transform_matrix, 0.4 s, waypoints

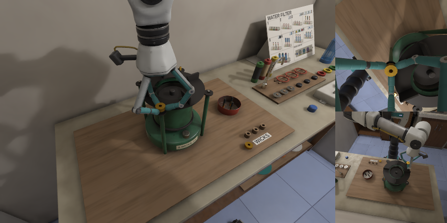R 480 145 1003, 0 0 -100, 50 -87 0, 21, tips 0 -17 166, 14 8 167, -14 9 166. Camera 182 271 1322, 65 -32 -69, -48 -88 -5
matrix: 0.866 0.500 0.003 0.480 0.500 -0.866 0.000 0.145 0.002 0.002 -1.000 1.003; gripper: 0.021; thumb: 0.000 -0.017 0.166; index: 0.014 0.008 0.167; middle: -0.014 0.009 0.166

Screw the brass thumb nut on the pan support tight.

matrix: 0.912 -0.410 0.000 0.480 -0.410 -0.912 -0.003 0.145 0.001 0.003 -1.000 1.003; gripper: 0.005; thumb: 0.000 -0.006 0.160; index: 0.001 0.000 0.158; middle: -0.001 0.000 0.158
